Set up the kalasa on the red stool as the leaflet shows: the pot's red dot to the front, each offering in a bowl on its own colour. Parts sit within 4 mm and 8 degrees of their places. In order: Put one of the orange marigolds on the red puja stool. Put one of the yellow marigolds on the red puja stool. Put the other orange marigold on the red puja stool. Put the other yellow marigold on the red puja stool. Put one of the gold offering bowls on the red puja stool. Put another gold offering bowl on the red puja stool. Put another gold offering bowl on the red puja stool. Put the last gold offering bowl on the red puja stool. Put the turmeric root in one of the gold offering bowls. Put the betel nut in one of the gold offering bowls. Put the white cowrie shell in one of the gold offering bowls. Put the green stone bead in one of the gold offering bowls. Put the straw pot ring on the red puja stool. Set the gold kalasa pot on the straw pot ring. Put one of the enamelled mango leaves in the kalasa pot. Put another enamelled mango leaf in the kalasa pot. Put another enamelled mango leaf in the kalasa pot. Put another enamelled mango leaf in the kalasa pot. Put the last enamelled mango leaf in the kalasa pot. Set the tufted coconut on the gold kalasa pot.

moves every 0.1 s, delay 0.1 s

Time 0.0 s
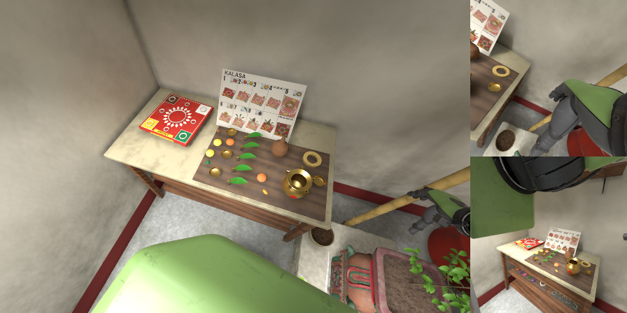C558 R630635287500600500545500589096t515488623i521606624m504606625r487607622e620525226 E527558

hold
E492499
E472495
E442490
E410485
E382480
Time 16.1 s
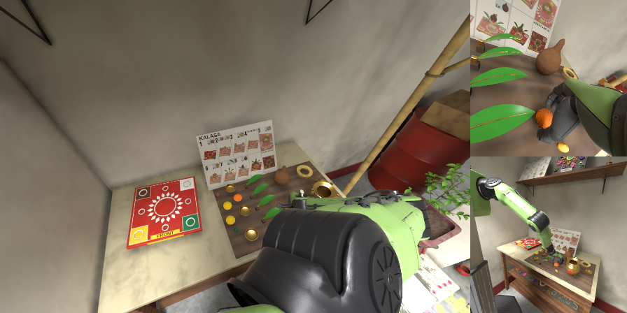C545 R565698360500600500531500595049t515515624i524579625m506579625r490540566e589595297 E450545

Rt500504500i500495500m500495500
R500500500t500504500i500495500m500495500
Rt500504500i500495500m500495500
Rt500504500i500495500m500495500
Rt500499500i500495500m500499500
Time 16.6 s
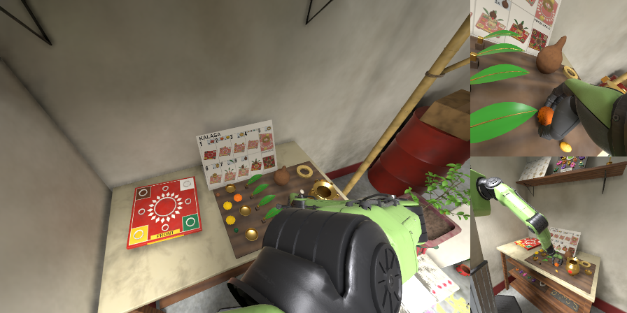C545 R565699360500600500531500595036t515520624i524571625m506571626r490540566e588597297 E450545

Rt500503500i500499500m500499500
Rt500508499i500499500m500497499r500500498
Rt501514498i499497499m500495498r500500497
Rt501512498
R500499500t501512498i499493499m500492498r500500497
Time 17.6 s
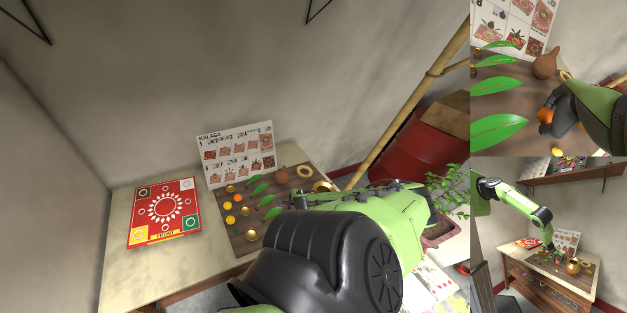C545 R565690362502600503531497595031t515522625i523569626m506568625r490540560e590589302 E450545

R469456510507497494500t500512497r500501497
R455469495504494497500
R448484481499490501500
R448497478496487504500i500495498r500501499
R451506481496486505500
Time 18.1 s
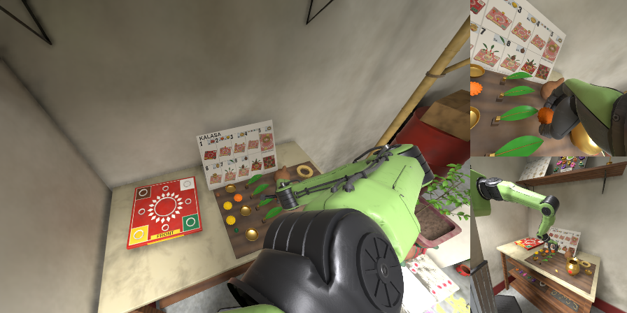C545 R544674361505600508520491598031t515522624i523569626m506568625r490541557e588575315 E450545

R454512488497488504500
R455514496498489503500
R451514503499491501500
R448514508499493500500
R443512513499493500500
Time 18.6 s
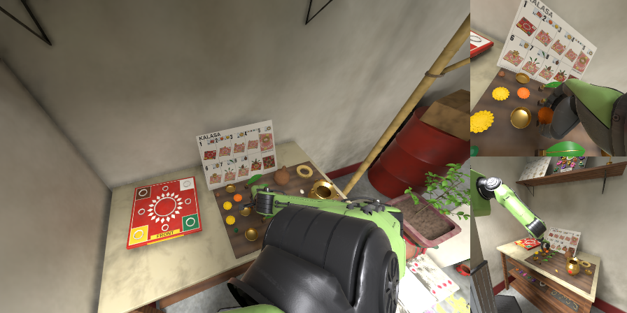C545 R518681357500600504500496600031t515522624i524569625m506568625r490542556e582604298 E450545

R439508516498493500500
R438503517498491500500
R437499517499489500500
R438497515499488500500
R437495513499487500500
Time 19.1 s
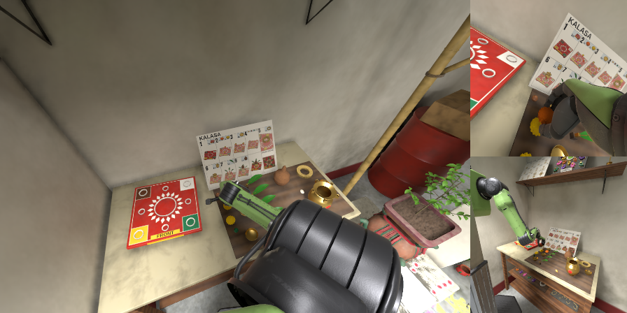C545 R484683366500600500483500599031t515522624i524569625m506568625r490542556e550628295 E450545

R437495511500485500500
R438497508501484501500
R441502504501484501500
R447506500500486500500
R462506498500490500500
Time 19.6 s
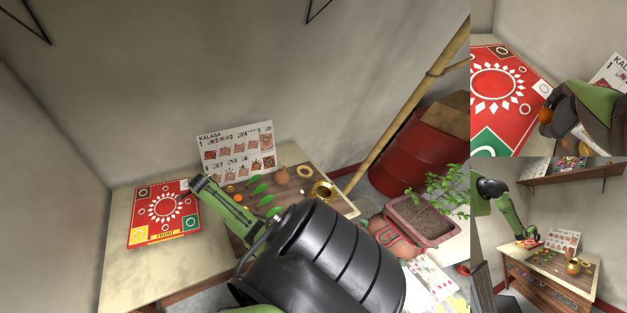C545 R450683370500600500456500590031t515522624i524569625m506568625r490542556e519632298 E450545

R477504498500493500500
R490502498
hold
R501501500
Rt502512497r500501499
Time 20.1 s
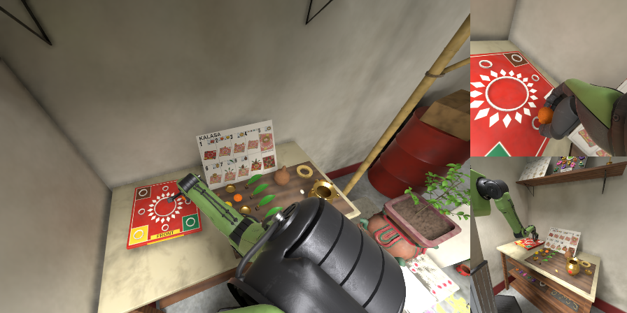C545 R441684370500600500448500586031t515522624i524569625m506568625r490542556e508630299 E450545

R500500500
hold
hold
R500504500
R500508500500499500500
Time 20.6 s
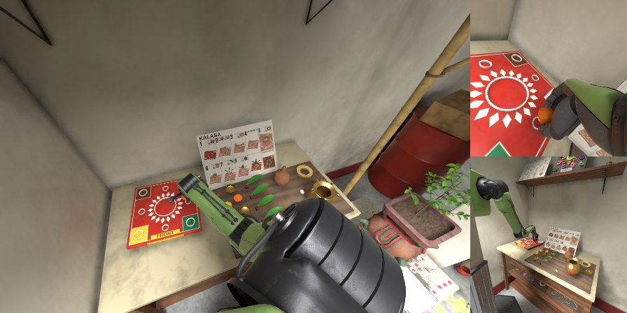C545 R441685370500600500449500586031t516523624i524569625m506568625r490543555e508630299 E450545

R500512500t500512498
R500515500
R500513500
R500508500
R499503500
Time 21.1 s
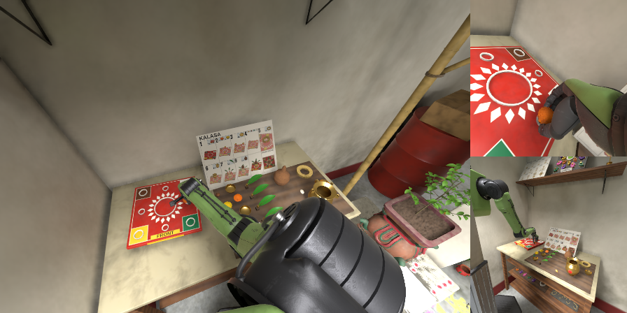C545 R441691370500600500448500585031t516522624i524569625m506568625r490543555e507630299 E450545

hold
R500500500
hold
Rt500509498i499496499m500496499
Rt500503500i500499500m500499500
Rt500499500i500501500m500501500
Rt500498500i500502500m500502500
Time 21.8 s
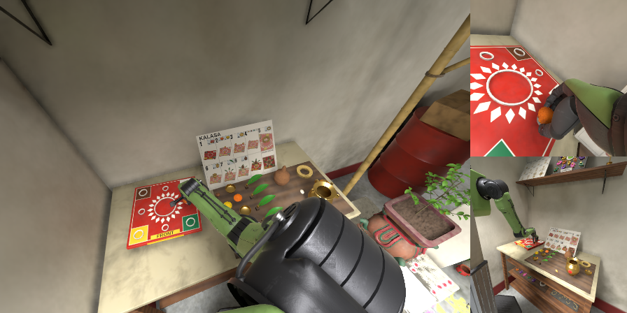C545 R441692370500600500448500585032t516522624i524569625m506569625r490543555e507630299 E450545

Rt500497500i500503500m500503500
Rt500496500i500504500m500504500
Rt500495500i500506500m500507500r500498504
Rt499497500r500497506
Rr500497507
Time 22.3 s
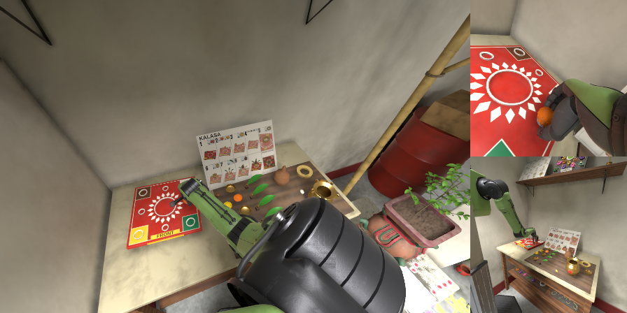C545 R441692370500600500448500585044t516516624i524576625m506576626r490542557e507630299 E450545

Rr500499506
Ri500501500r500500505
hold
hold
R500493499
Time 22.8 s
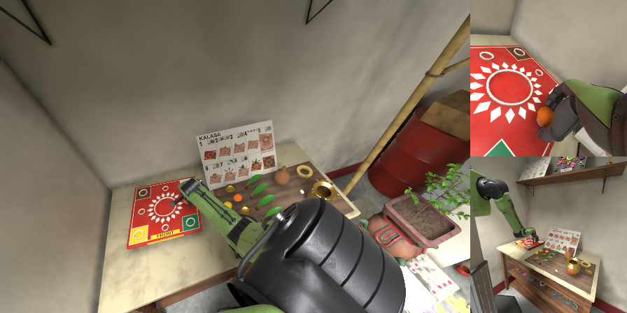C545 R441692370500600500448500585047t515515624i524578625m506578626r490540566e507630299 E450545

R501483500t500496500i500504500m500504500
R508471503501503500500
R518465506501507501500
R539478504502513503500
R559496501502516504500
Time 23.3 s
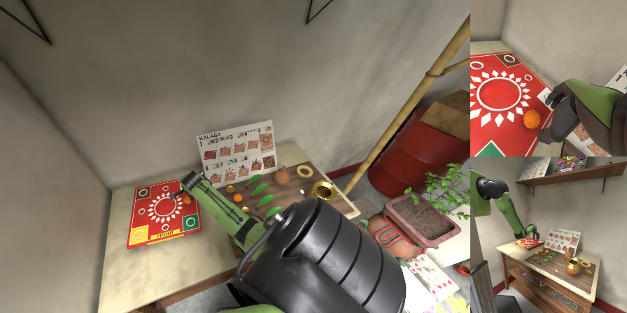C545 R447679372499600502455498589055t515512624i524582625m506582626r490540566e512631300 E450545

R567508495501515502500
R565513491500513499500
R560519490499511498500
R552522490498509497500
R536519493498506497500
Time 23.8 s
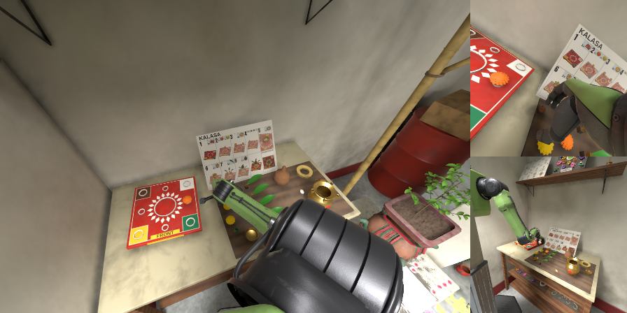C545 R481686368498600502478497598055t515512624i524582625m506582626r490540566e543630296 E450545

R522513497499503498500
R510506499
R503502499
hold
hold
hold
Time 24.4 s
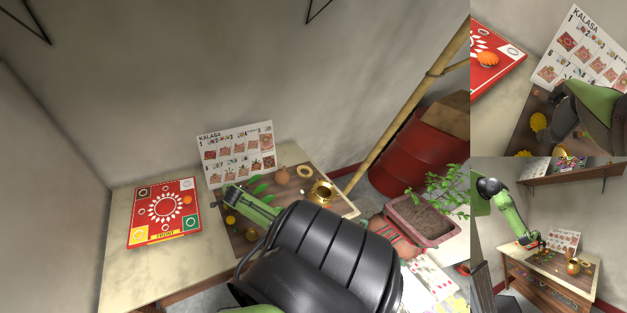C545 R490690366500600501482499598055t515512624i524582625m506582626r490540566e550629294 E450545

R499504500
R499510500499499500500
R499515499499498500500
R500518499499498500500t500505500i500496500m500495500
R501516499500498500500t500506500i500495500
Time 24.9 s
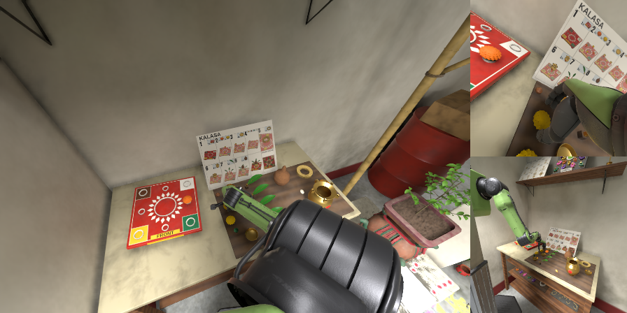C545 R490695366501600500480500598055t515512624i524582625m506582626r490540566e549629293 E450545

R500511500i500495500m500495500
R500505500500499500500t500504500i500495500m500494500
Rt500504500i500495500m500495500
Rt500504500i500495500m500494500
Rt500504500i500496500m500494500
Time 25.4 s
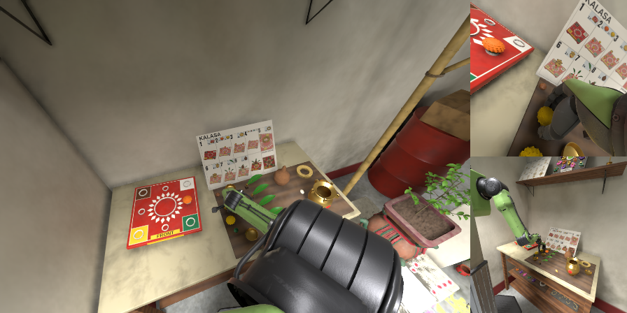C545 R490699366500600500478501598039t515519624i524573625m506573626r490540566e547630293 E450545

Rt500504500i500496500m500494500
Rt500499500i500496500m500500499
Ri500496500m500501499
Rt500505499i499500500m500497499
Rt500511498i499499499m500494499r500500498
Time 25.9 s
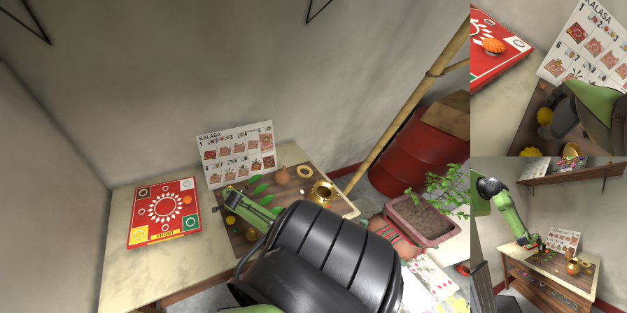C545 R490699366500600500478501598036t515518625i524569625m506570625r490540566e547630293 E450545

Rt501510498r500500497
R500499500t501509498i500497499
R500492500t500508499m500494499r500500497
R498484502501501500500m500494498r500500497
R487478511502501501500
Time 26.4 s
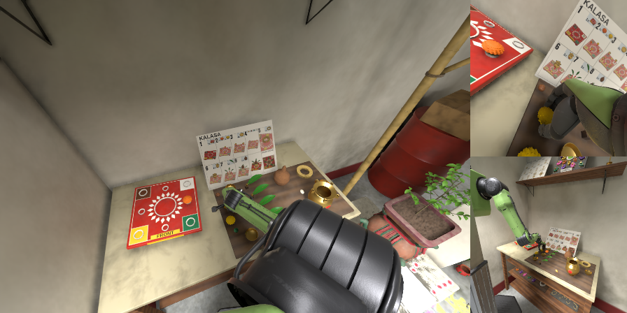C545 R490697366501600500479500598033t516522624i524570625m506569626r490540562e548630293 E450545

R473474520502500501500r500501497
R458474527501499500500
R448475529499498499500
R445469525499496499500t500509499r500501498
R447463520499494499500t500510498m500494498r500501498
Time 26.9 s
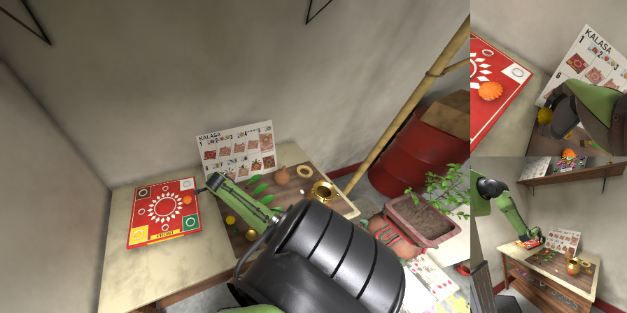C545 R470683378500600501477499597032t515521624i524569625m506568625r490541558e532630301 E450545

R450458517500493500500t500511498i500496500
R452456515500493500500r500501499
R454456512500492500500t500510498r500501499
R458459509501492501500
R471470506501494501500
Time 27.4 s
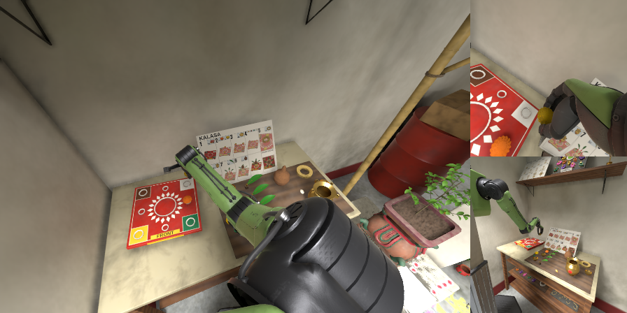C545 R443660387501600501464499593032t515522624i524569625m507568625r490543556e507623312 E450545

R483481503
R493491501500498500500
hold
hold
hold
R499502500
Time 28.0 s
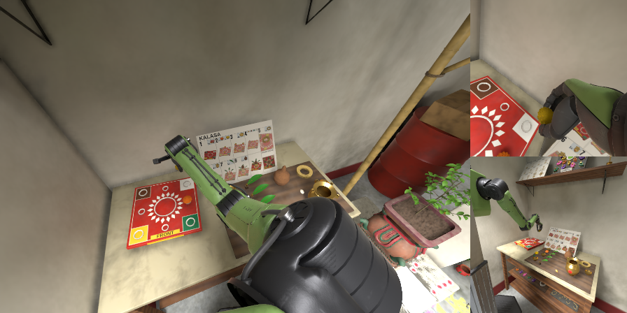C545 R436653388500600502459499591032t515522624i524569625m507568625r490543556e499618315 E450545

R499507500e500507500
R500514500e500515500
R500521500e501520500
R500525500e501522499
R500526499e501523499
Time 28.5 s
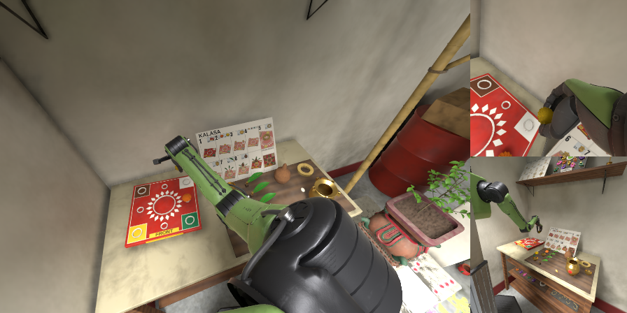C545 R436653388500600502459499591032t515522624i524569625m507568625r490543556e499618315 E450545

R500522499e501522500
R500520500e500521500
R500521500e500521500
R500522500e500521500
R500520500e500521500
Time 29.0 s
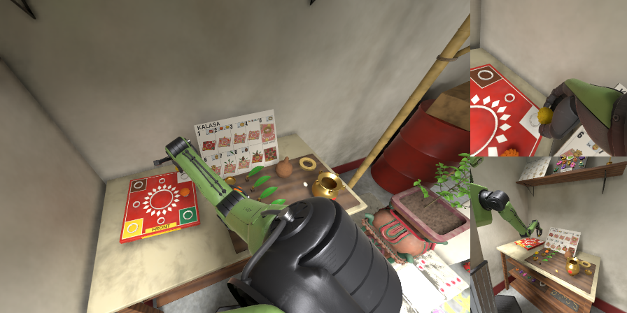C545 R436654388500600501459499591032t515522624i524569625m507568625r490543556e499619315 E450545

R500520500e500521500
R500518500e500520500
R500514500e500519501
R500508500e500513501
hold
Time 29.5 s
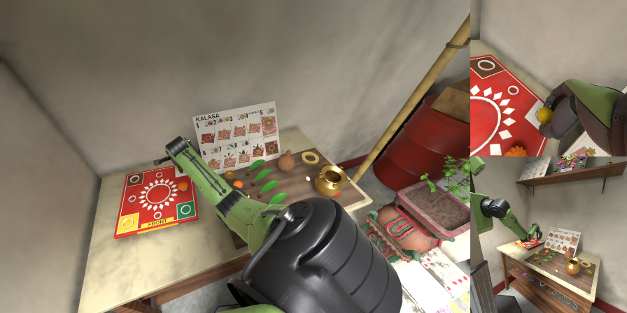C545 R436653388500600502459499591032t515522624i524569625m507568625r490543556e499619315 E450545

hold
hold
hold
R492499501500498500500
R481497503500496500500
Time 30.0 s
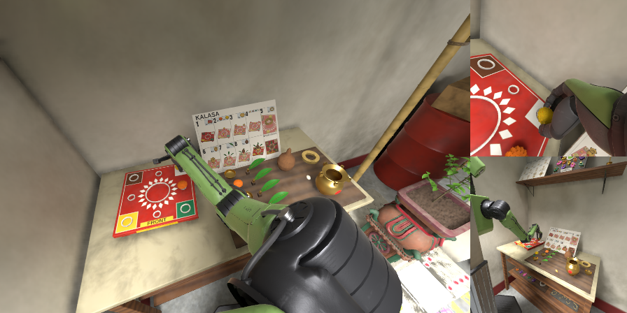C545 R436653388500600502459499591032t515522624i524569625m507568625r490543556e499618315 E450545

R466494505499493500500
R454494505499490500500
R451497502499488500500t501510498m499493498
R456502498500489500500t501511498i499496499
R471508496500492500500
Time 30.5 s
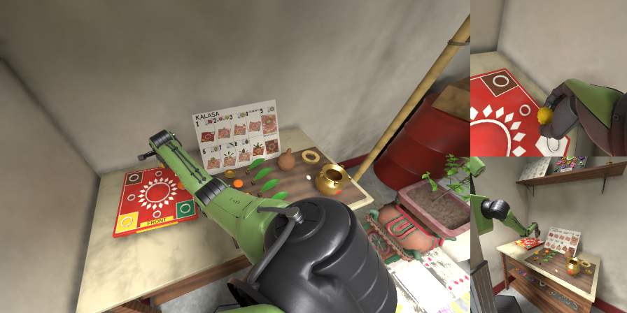C545 R417651390501600500446500584032t515522624i524569625m507568625r490543556e483607318 E450545

R485511496500496500500t501511498
R494508497
hold
hold
R500500500500500500500
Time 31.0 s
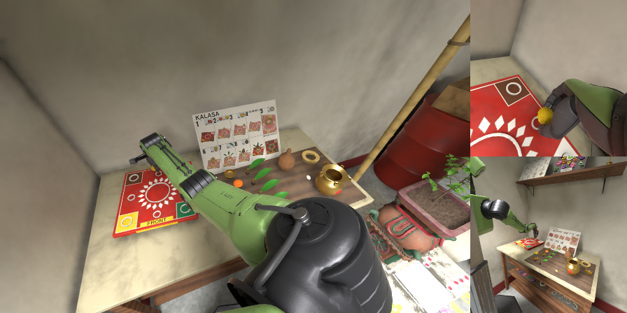C545 R409654389500600500439501580031t516522624i524569625m506568625r490543556e476601319 E450545

hold
hold
R500503500
R500507499
R500512499500499500500
R500516499
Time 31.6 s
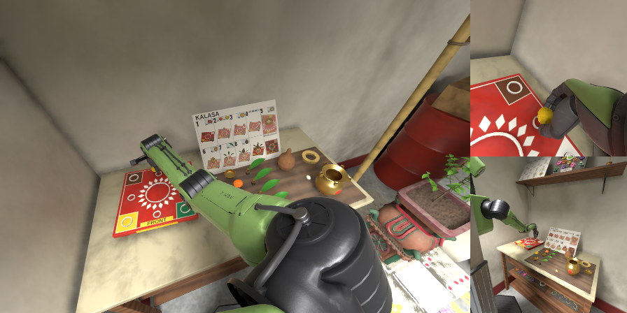C545 R409657389501600500439501579031t516522624i524569625m506568625r490543556e476600319 E450545

R499513500
R499508500
R500504500
Rt499511498
hold
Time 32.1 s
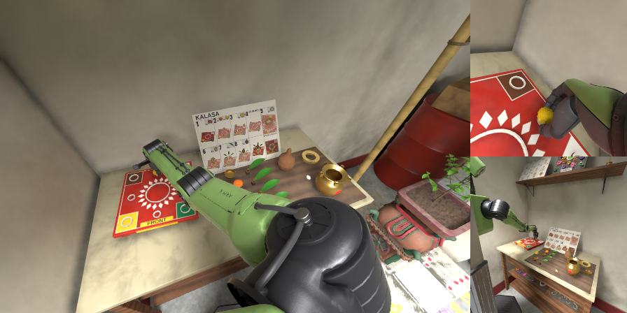C545 R408662389501600500439501579031t516522624i524569625m506568625r490543556e475599319 E450545

hold
Rt500505499i500498499m500496498
Rt501500500i500501500m500499500
Rt501498500i500502500m500501500
Rt501498500i500503500m500503500
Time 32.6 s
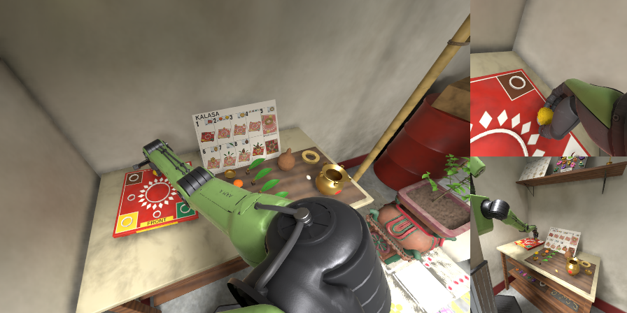C545 R409662389501600500439501579034t515520624i524569625m506569625r490543556e475599319 E450545

Rt500497500i500504500m500504500
Rt500494500i500507500m500509500r500499502
Rt499496500i500506500r500498506
Rm500505500r500497507
Rr500498506
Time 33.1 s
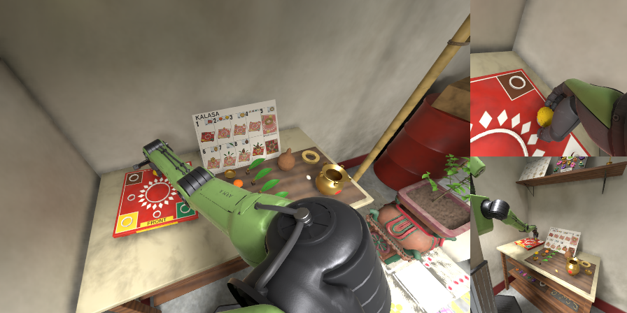C545 R409662389501600500439501579048t515515624i524577625m506578626r490541560e475599319 E450545

Rt500501500r500499504
Rr500500503
hold
hold
R500495500
R500489500t500496500i500504500m500504500
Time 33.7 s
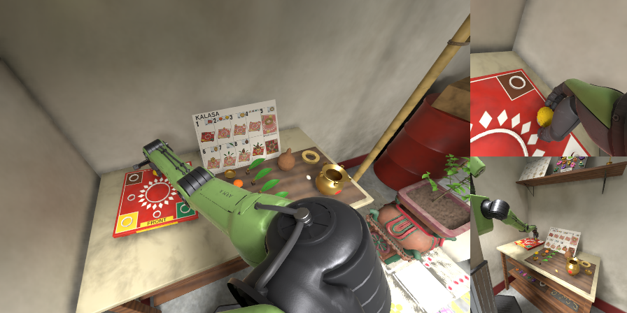C545 R409662389501600500439501579047t515516624i524578625m506578626r490540566e475599319 E450545

R503479501
R509470502500502499500i500504500
R527468505499508499500
R546473507497514499500
R557481506497519500500
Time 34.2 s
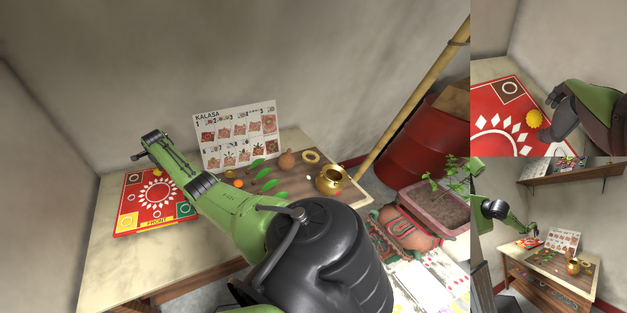C545 R414649390502600500443501582055t515512624i524582625m506582626r490540566e480604319 E450545

R562488503498522501500
R564495499499523501500
R565498496500524501500
R565503494500524501500
R564508492500524500500
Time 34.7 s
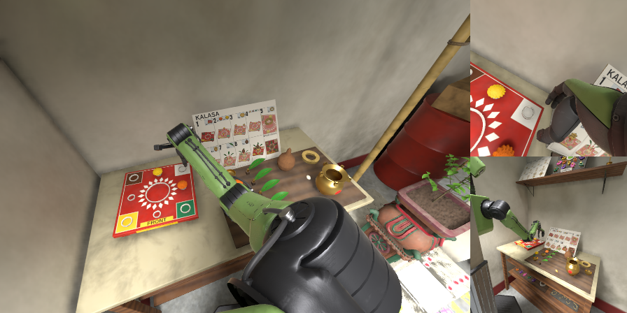C545 R447643390499600497480502598055t515512624i524582625m506582626r490540566e504617319 E450545

R562513489500523499500
R561516488501523498500
R560518487501523498500
R559521485501523498500
R554522484501521498500
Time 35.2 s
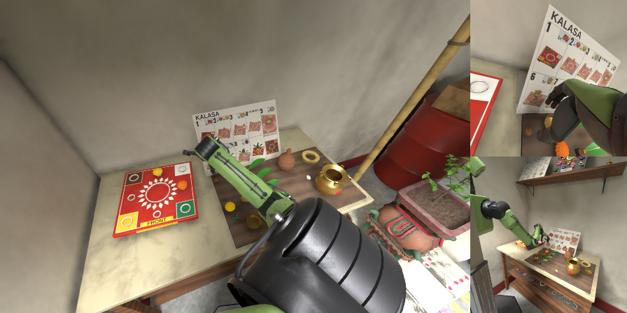C545 R481650384498600500524501597055t515512624i524582625m506582626r490540566e532621315 E450545

R546521485501518498500
R532516489500512498500
R519511493500507498500
R509505496500504499500
hold
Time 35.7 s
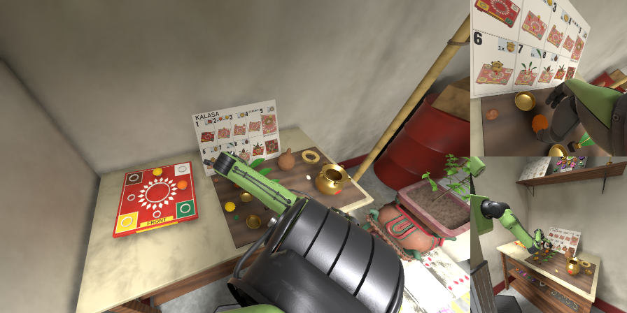C545 R502660377502600502550498586055t515512624i524582625m506582626r490540566e548620311 E450545

R500500500
hold
hold
R499504500500499500500
R499509500499497500500
R499515500499496501500
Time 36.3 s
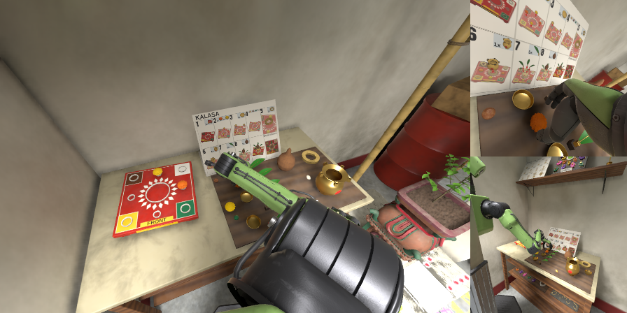C545 R503661377502600501551498586055t515512624i524582625m506582626r490540566e549621310 E450545

R499519500499496501500t500505500i500496500m500495500
R500516500499497501500t500506500i500495500
R500511500500498501500i500495500m500495500
R500505500t500504500i500495500m500494500
Rt500504500i500496500m500495500
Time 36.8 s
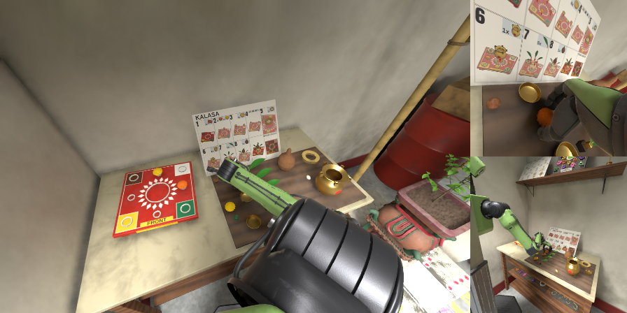C545 R502669377500600500546500589046t515517624i524578625m506577626r490540566e549622308 E450545

Rt500504500i500495500m500495500
Rt500504500i500496500m500494500
Rt500504500i500496500m500494500
Rt500499500i500496501m500499500
Ri500496500
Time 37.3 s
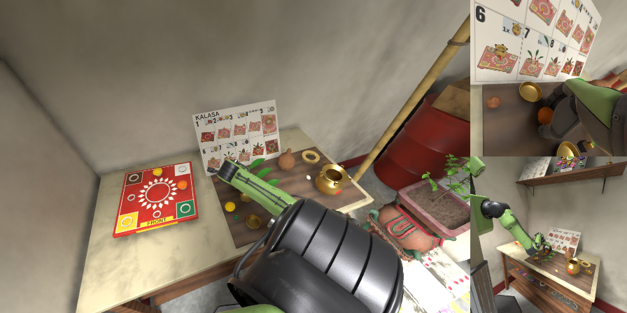C545 R502669377500600500545500589035t515521625i524571625m506570626r490540566e549622308 E450545

Rt500503500i500500499m500497499
Rt500509498i500499499m500495498r500500499
Rt501512498i499498499m500494498r500500497
R500499500
R499493500500500499500t500509499i499496500r500500497
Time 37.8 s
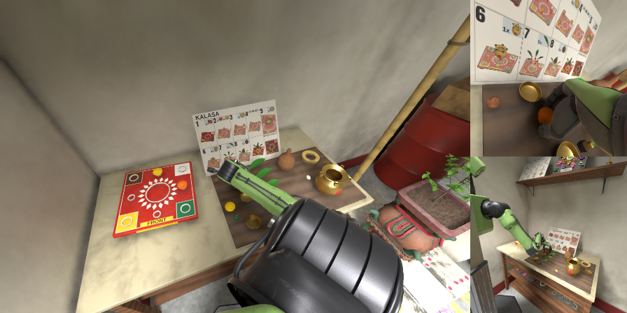C545 R502669377500600500545500589033t515522624i524570625m506570625r490540565e549622308 E450545

R498484499501499499500r500500497
R490473498501496499500
R478466497501492499500r500500497
R461468501500483500500t500509498m500494498r500501497
R447475505499474500500i500496499
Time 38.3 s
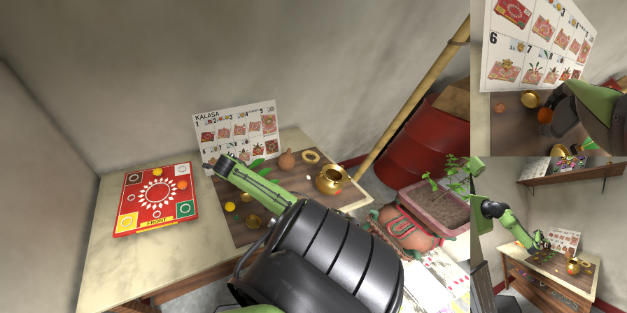C545 R497658377501600502540498592032t515522625i523570626m506569625r490540560e547621310 E450545

R439482506499472500500r500501498
R437487505500472501500t500510498r500501498
R437490503500474501500t500511498m500493498
R437492501500475501500i499496499r500501499
R435493497500476501500r500501499
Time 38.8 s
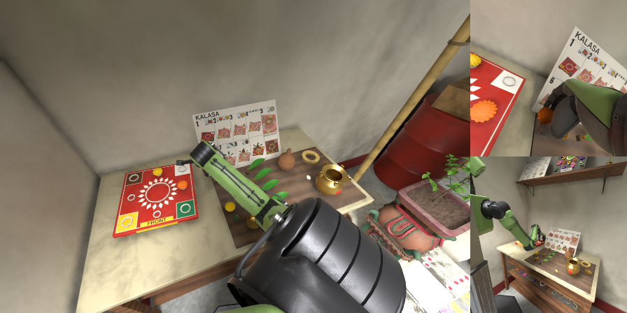C545 R466649379501600501491499600032t515522624i524569625m506569625r490542556e524625312 E450545

R435495494500477500500t500512498
R436498490500478500500
R437501485500479501500
R439504481500480501500
R440507478500480500500
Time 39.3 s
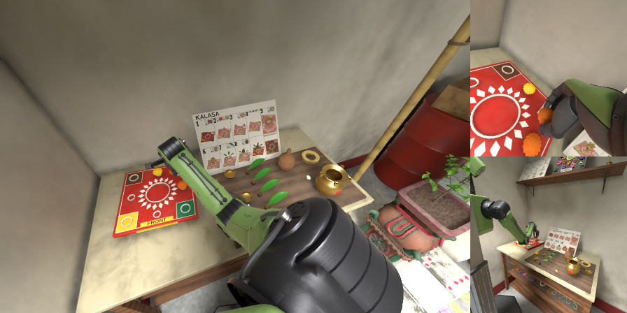C545 R431646375500600501449500586031t515523625i523569625m506569625r490543556e497622309 E450545

R441510475500481500500
R442511473500483501500
R447512472500484501500
R455512472500486500500
R468510478499490500500
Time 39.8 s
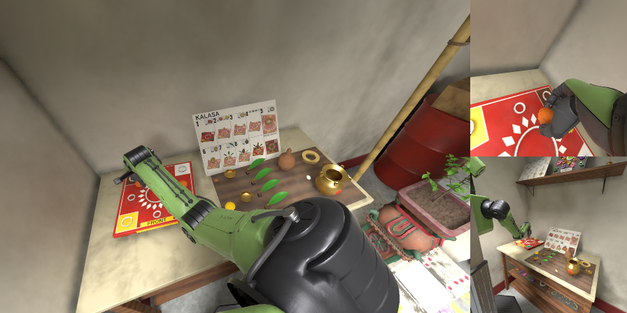C545 R399651362500600500423500564031t515523625i523569625m506569625r490543555e476614303 E450545

R481507486500495500500
R492503493500498501500
hold
hold
hold
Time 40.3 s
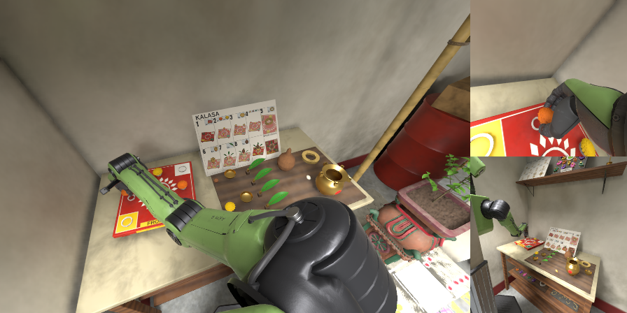C545 R389654356500600500417500555031t515523625i523569625m506569625r490543555e470610301 E450545

R500501500
hold
hold
hold
R500503500
R500508500
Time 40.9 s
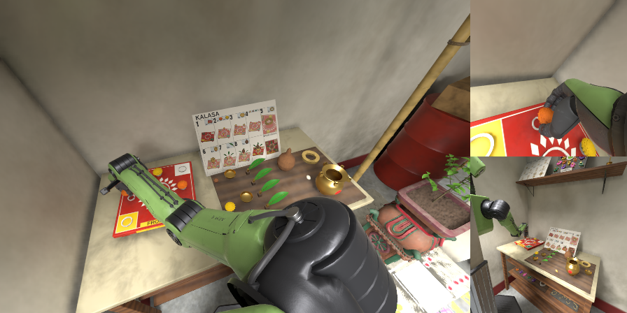C545 R389654356500600500417500555031t515523625i523569625m506569625r490543555e470610301 E450545

R500513500500500499500
R500516500
R500513500
R500509499
hold
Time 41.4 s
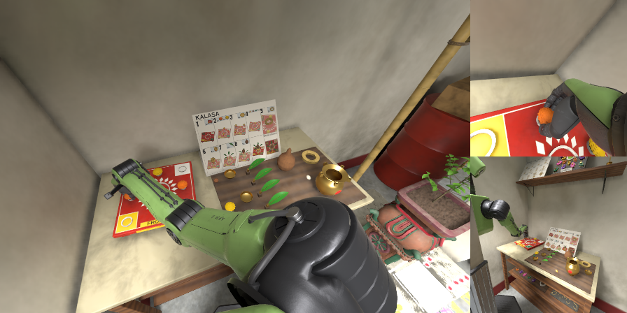C545 R390661356500600500417501555031t515523625i523569625m506569625r490543555e470610301 E450545

hold
R500500500
hold
Rt500508498i500497499m500495499
Rt500503500i500499500m500498500
Rt500499500i500501500m500501500
Rt500498500i500502500m500502500
